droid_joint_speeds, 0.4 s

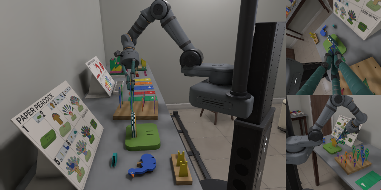R joints -15 -5 27 109 16 86 17, 394 300 207, -49 49 -72, 71 71 0, 8. Torso joints 723. Base. Camera -268 940 476, 64 -70 -32, -75 -66 -4

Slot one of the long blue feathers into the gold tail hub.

[-0.01, 0.00, 0.01, 0.03, 0.03, -0.04, 0.00, 0.96, 0.000, 0.000, 0.000, 0.000]
